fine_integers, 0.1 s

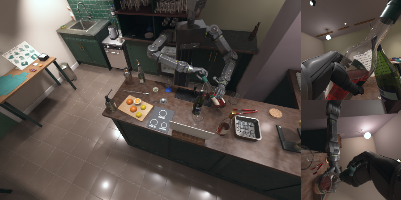R 590 34 319, 59 53 -62, -28 84 46, 22, tips 15 20 105, 19 54 105, 4 57 106, -9 36 47, -18 35 43. L 701 115 208, 53 -64 -56, -72 0 -69, 71, tips 14 5 104, 16 -83 106, 3 -74 107, -11 -74 103, -23 -79 90. Base. Camera 1430 -316 1141, -61 -8 -79, 0 99 -10
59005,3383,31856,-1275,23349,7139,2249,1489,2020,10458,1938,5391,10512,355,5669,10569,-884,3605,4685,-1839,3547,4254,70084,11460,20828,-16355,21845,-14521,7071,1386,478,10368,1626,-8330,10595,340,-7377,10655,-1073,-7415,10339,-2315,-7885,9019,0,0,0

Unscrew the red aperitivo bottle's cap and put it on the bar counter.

58878,3060,31767,-8072,21186,4029,794,1384,5218,9157,1807,4009,10012,463,3907,9843,-855,3590,4718,-1791,3507,4283,69981,11516,21005,-16271,21855,-14435,5600,1560,-5450,9352,1717,-5099,10705,339,-5661,10323,-1041,-6825,10330,-2302,-7891,9016,-1,9,0
